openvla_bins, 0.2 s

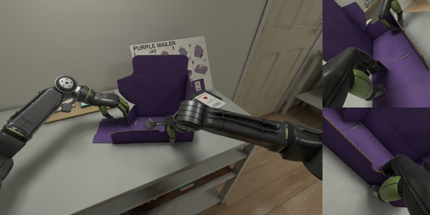R 37 119 571, 1 80 59, -22 -58 79, 0, tips 16 39 124, 21 52 124, 4 50 124, -12 47 122, -27 50 109. L -172 45 628, 30 73 61, -94 34 7, 30, tips 15 -24 124, 21 -69 125, 4 -69 125, -12 -70 121, -28 -72 109. Base. Head 13 37. Camera 458, 0 -79 -61

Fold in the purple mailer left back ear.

128 128 128 128 128 128 1 128 128 128 128 128 128 128 128 128 128 128 128 128 128 128 146 135 118 127 132 145 78 128 128 128 128 128 128 128 128 128 128 128 128 128 128 128 128 128 128 128 128
